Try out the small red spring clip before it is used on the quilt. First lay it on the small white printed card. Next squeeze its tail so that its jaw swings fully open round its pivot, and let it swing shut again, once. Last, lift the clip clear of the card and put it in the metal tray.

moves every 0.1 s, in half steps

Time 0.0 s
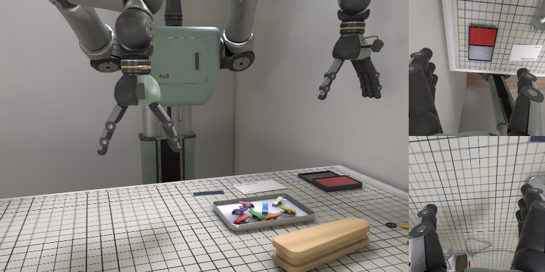C512 R467543440500600500596500529126t500425645i523574647m500574647r477574647e415454492 L594520492500600501405500470126t500576645i523426647m500426647r477426647e534434540

R499498502 L499498502
Ri500503499r500503499
Ri500511495r500511495
Ri500517491r500517491
R500498504i500519489r500519489
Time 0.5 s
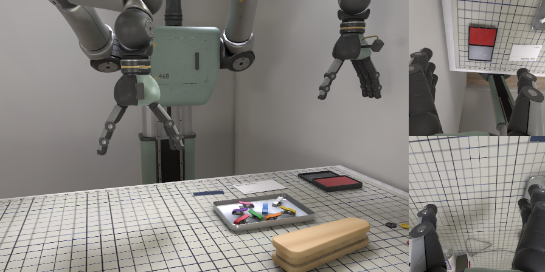C512 R467543440500600500596500529126t500425645i523585641m500574647r477585641e415454492 L594520492500600501405500470126t500576645i523426647m500426647r477426647e534434539

Ri500514491r500514491
Ri500512491r500512491
Ri500509493r500509493
hold
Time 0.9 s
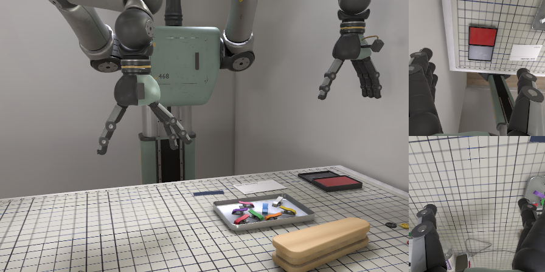C512 R467543440500600500596500529126t500424645i523600631m500574647r477600631e415454492 L594520492500600501405500470126t500576645i523426647m500426647r477426647e534434539

Ri500504497r500504497
R509498501500504500500t500504500m500496500
R527498498503512499500t500507500m500493500
R545500494504520500500t500510500m500490500
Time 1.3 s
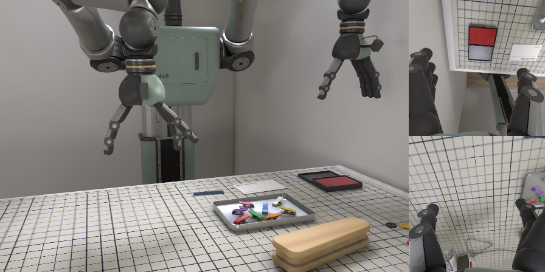C512 R470543439501600502597499523121t500429645i523603629m500568647r477603629e418455492 L594520492500600501405500470126t500576645i523426647m500426647r477426647e534434539

R553500492507528500500t500511500m500490500 L501500503
R555498493507532500500t500510500m500490500e585516502
R553498492507534500500t500508500m500489500e591518508
R551496493508536498500t500506499m500489499e588526508
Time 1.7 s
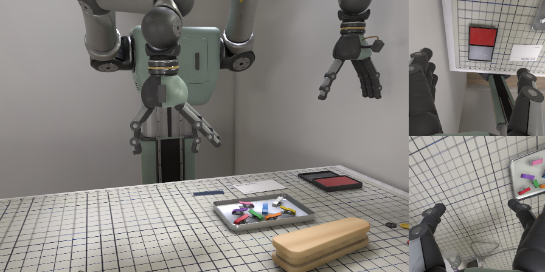C512 R483543436501600508600499498098t500440646i523603629m500556647r477603629e435458492 L594520492500600501405500470126t500576645i523426647m500426647r477426647e534434539

R548498494509538496500t500506499m500489499e584530511
R546498493509538496500t500506500m500490500e573530514
R544498493508536495500t500507500m500489500e569536513
R543498495508536495500t500508500m500489500e555538510
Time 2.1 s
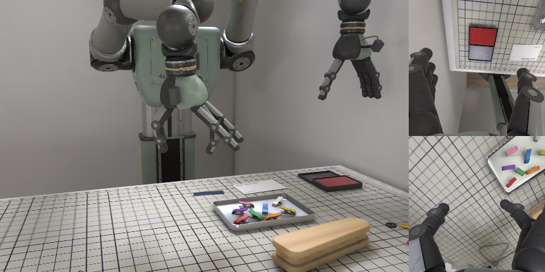C512 R493543434507599514595497470079t500446645i523603629m500543647r477603629e450464494 L594520492500600501405500470126t500576645i523426647m500426647r477426647e534434539

R541498497509536493500t500509500m500488500e544538508
R540498499507536492500t500509500m500488500e532534505
R537500497506536494500t500509500m500488500e510516499
R535504495507536492500t500509500m500488500e505518499
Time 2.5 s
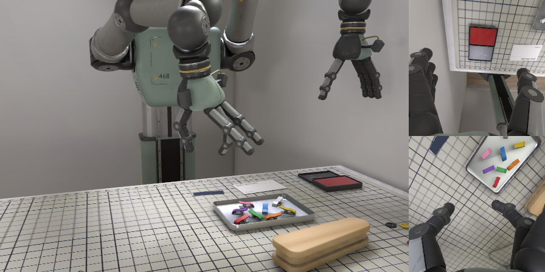C512 R503543433515597517583496445056t500455645i523603629m500530647r477603629e456468496 L594520492500600501405500470126t500576645i523426647m500426647r477426647e534434539

R533506492507536492500t500509500m500488500e503522495
R535514493507536492500t500509500m500495500e501524494
R534520494505538491500t500510500m500495500e503530495
R533528496505538491500t500512500m500497500e507540492
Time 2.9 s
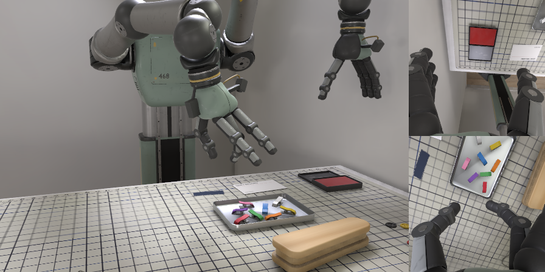C512 R511547430525595516564495424038t500465645i523603629m500521647r477603629e457473495 L594520492500600501405500470126t500576645i523426647m500426647r477426647e534434539

R532536498503538490500t500512499e509546493
R531548500503536490500m500499500e508550495
R527562498503534490500t500508498i500498502m500487496r500498502
R524568498502526492500t500501500i500500499m500499500r500500499
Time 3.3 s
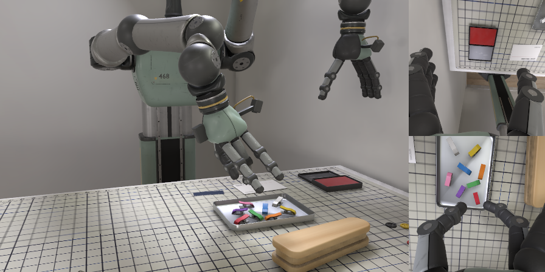C512 R519559429535593511542495409021t500476644i523602630m500515645r477602630e458482493 L594520492500600501405500470126t500576645i523426647m500426647r477426647e534434540

R519564500500516496500t500503500m500501500
R512554503t500503500i500500499m500499500r500500499
R505540503498502499500t500511497i500499501m500486494r500499501
R501524505t500501501i500503497m500503501r500503497
